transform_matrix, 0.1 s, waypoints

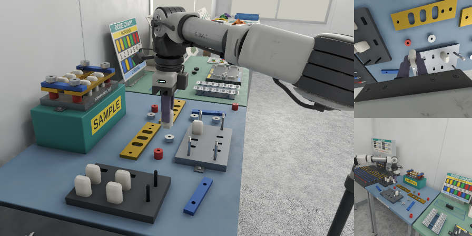R 714 42 120, 0 0 -100, -8 -100 0, 18. Base. Camera 596 683 429, 13 -89 -44, -99 -16 4
matrix: 0.996 -0.084 0.003 0.714 -0.084 -0.996 0.004 0.042 0.002 -0.004 -1.000 0.120; gripper: 0.018
base: 0.000 0.000 0.000

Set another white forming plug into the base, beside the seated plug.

matrix: 0.997 -0.083 0.010 0.652 -0.083 -0.997 0.001 -0.018 0.010 -0.002 -1.000 0.102; gripper: 0.000
